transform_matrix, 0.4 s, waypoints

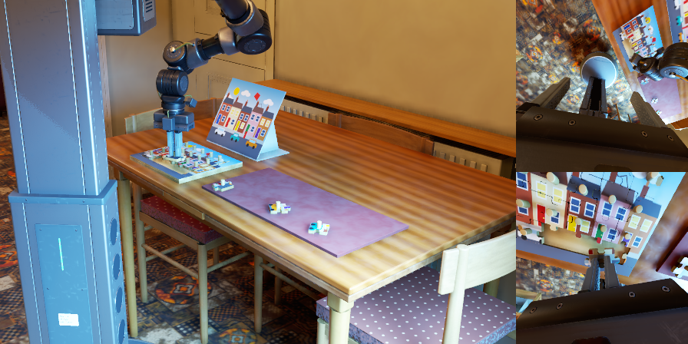R 343 -170 843, 0 0 -100, -29 -96 0, 10. L 316 28 1257, 0 0 -100, 0 -100 0, 110. Base. Camera -1392 -494 1420, 94 4 -34, 5 -100 1
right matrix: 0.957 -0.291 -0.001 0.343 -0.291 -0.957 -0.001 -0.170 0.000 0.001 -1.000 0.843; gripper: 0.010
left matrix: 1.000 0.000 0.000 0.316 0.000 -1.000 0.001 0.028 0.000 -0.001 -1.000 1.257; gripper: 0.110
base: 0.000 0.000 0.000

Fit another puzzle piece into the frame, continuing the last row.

right matrix: 0.828 -0.560 0.002 0.413 -0.560 -0.828 -0.002 -0.110 0.003 0.001 -1.000 0.838; gripper: 0.000
left matrix: 1.000 0.000 0.000 0.316 0.000 -1.000 0.000 0.027 0.000 0.000 -1.000 1.257
